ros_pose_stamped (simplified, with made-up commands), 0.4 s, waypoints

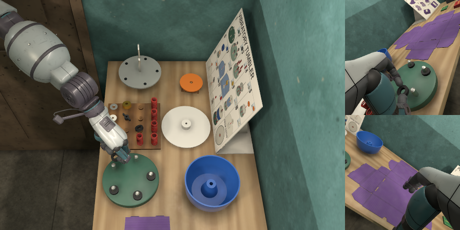R 563 -149 207, 0 -1 -100, 100 0 0, 119, tips 21 -14 152, 30 130 154, 6 130 154. L 656 271 69, 9 -13 -99, -74 66 -16, 11, tips 24 -35 133, 27 -77 136, 9 -55 81. Base. Camera 756 -258 1098, 7 55 -83, 100 -8 3
right_pose: {position: {x: 0.5632, y: -0.1487, z: 0.2070}, orientation: {x: 0.709, y: 0.706, z: -0.003, w: 0.002}}
right_gripper: {position: 0.1190}
right_thumb: {thumb_x: 0.0214, thumb_y: -0.0136, thumb_z: 0.1519}
right_index: {index_x: 0.0299, index_y: 0.1296, index_z: 0.1536}
right_middle: {middle_x: 0.0058, middle_y: 0.1303, middle_z: 0.1545}
left_pose: {position: {x: 0.6563, y: 0.2712, z: 0.0694}, orientation: {x: -0.405, y: 0.911, z: -0.080, w: 0.016}}
left_gripper: {position: 0.0108}
left_thumb: {thumb_x: 0.0244, thumb_y: -0.0350, thumb_z: 0.1330}
left_index: {index_x: 0.0267, index_y: -0.0774, index_z: 0.1356}
left_middle: {middle_x: 0.0089, middle_y: -0.0550, middle_z: 0.0813}
base: {forward: 0.0000, left: 0.0000, turn_left: 0.000}

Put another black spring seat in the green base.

right_pose: {position: {x: 0.5631, y: -0.1486, z: 0.2071}, orientation: {x: 0.709, y: 0.706, z: -0.003, w: 0.002}}
right_thumb: {thumb_x: 0.0212, thumb_y: -0.0135, thumb_z: 0.1519}
right_index: {index_x: 0.0300, index_y: 0.1295, index_z: 0.1536}
right_middle: {middle_x: 0.0057, middle_y: 0.1302, middle_z: 0.1545}
left_pose: {position: {x: 0.6480, y: 0.2544, z: 0.0615}, orientation: {x: -0.406, y: 0.909, z: -0.093, w: -0.011}}
left_gripper: {position: 0.0075}
left_thumb: {thumb_x: 0.0244, thumb_y: -0.0361, thumb_z: 0.1322}
left_index: {index_x: 0.0272, index_y: -0.0736, index_z: 0.1341}
left_middle: {middle_x: 0.0089, middle_y: -0.0546, middle_z: 0.0815}
base: {forward: 0.0000, left: 0.0001, turn_left: 0.000}
